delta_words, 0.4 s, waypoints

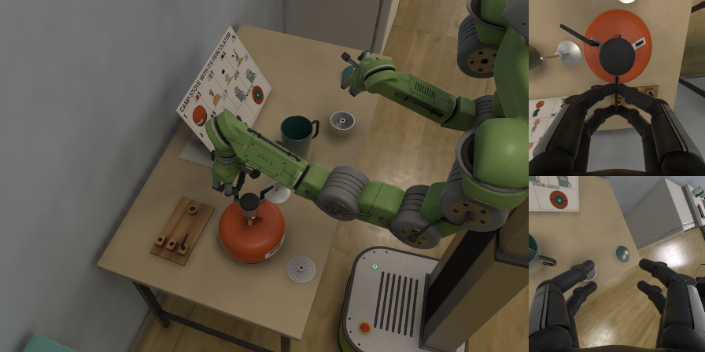R 250 1054 1087, -7 67 74, 60 -57 56, 63, tips 18 -39 147, 18 40 147, -18 39 146, -18 -39 146. L -124 1125 730, -3 100 3, -49 1 -87, 0, tips 19 5 146, 18 -8 146, -18 -7 146, -18 7 146. Base. Camera 1382, -2 83 56, 100 3 0

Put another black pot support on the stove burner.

R right 0 tipaway 0 open 1t500500500i500499499m500501500 L down 5 near 1 tipaway 0t500475484i500539472m500537473r500463472 B500500500
